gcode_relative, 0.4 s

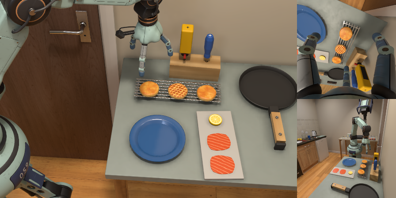R 437 331 193, 1 0 -100, 13 99 0, 138, tips 0 -78 148, 67 39 148, -67 39 148. Base. Camera 560 -564 1039, -9 64 -76, 99 14 0

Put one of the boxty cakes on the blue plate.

G91 G1 X-0.2 Y0.3 Z-20.5 A0.0 B0.0 C0.0 S120.2
M100 (thumb) 0.0 10.2 0.2
M100 (index) -8.3 -5.2 -0.1
M100 (middle) 8.3 -5.2 -0.1
